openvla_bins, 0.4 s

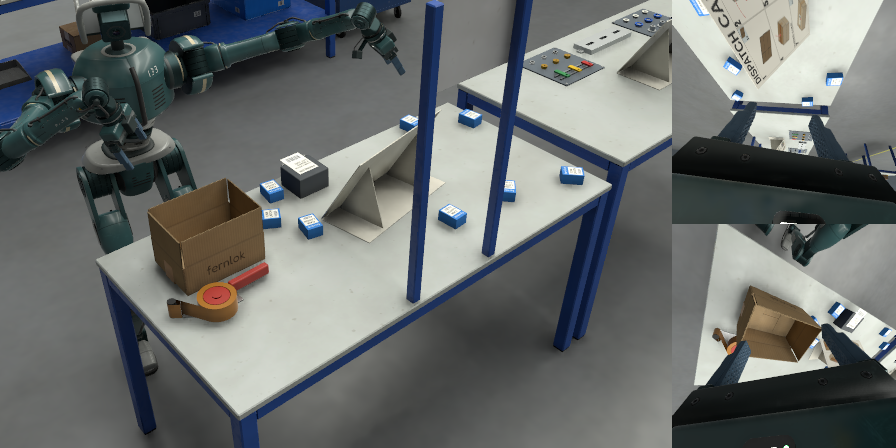R -534 -196 2064, 27 61 75, 16 -79 59, 100. L 180 -489 2388, 48 54 69, -42 -55 72, 74. Base. Camera 1468, -1 -80 -60

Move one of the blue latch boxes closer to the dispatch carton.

129 130 144 77 85 70 231 128 128 128 128 128 128 171 128 128 128
